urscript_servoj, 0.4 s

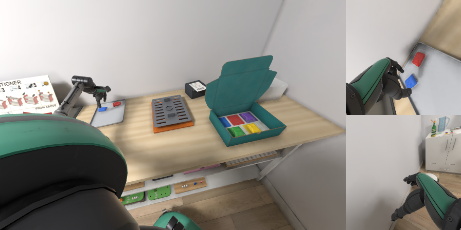R joints -10 10 1 143 131 104 -59, 354 -407 100, 65 -40 -64, -52 -85 -1, 96, tips 15 -12 123, 21 106 124, 4 106 125, -13 107 122, -28 104 102. L joints -11 62 46 69 41 -64 -6, 312 816 67, -22 23 -95, -79 -62 3, 33, tips 15 -13 125, 15 -80 125, 7 -43 74, -9 -41 66, -22 -39 60. Torso joints 235. Base. Head 38 36. Camera 128 54 473, 56 49 -67, 61 -79 -8
servoj([-0.1697, 0.1798, 0.0243, 2.5019, 2.2890, 1.8114, -1.0378]) # right
rq_move(0) # right
set_thumb([0.015, -0.012, 0.123]) # right
set_index([0.021, 0.106, 0.124]) # right
set_middle([0.004, 0.106, 0.125]) # right
set_ring([-0.013, 0.107, 0.122]) # right
set_little([-0.028, 0.104, 0.102]) # right
servoj([-0.1952, 1.0851, 0.7992, 1.2001, 0.7174, -1.1242, -0.1119]) # left
rq_move(166) # left
set_thumb([0.015, -0.013, 0.125]) # left
set_index([0.015, -0.080, 0.125]) # left
set_middle([0.007, -0.043, 0.074]) # left
set_ring([-0.009, -0.041, 0.066]) # left
set_little([-0.022, -0.039, 0.060]) # left
set_torso([0.235])
set_base([0.000, 0.000, 0.0000])
set_head([0.6570, 0.6285])

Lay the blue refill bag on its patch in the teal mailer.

servoj([-0.1703, 0.1795, 0.0242, 2.5009, 2.2886, 1.8111, -1.0371]) # right
servoj([-0.1130, 1.1467, 0.7390, 1.0078, 0.7611, -1.0466, -0.1537]) # left
set_thumb([0.015, -0.014, 0.124]) # left
set_middle([0.007, -0.044, 0.073]) # left
set_ring([-0.009, -0.041, 0.065]) # left
set_little([-0.021, -0.039, 0.059]) # left
set_base([0.000, 0.000, 0.0002])
set_head([0.6549, 0.6295])
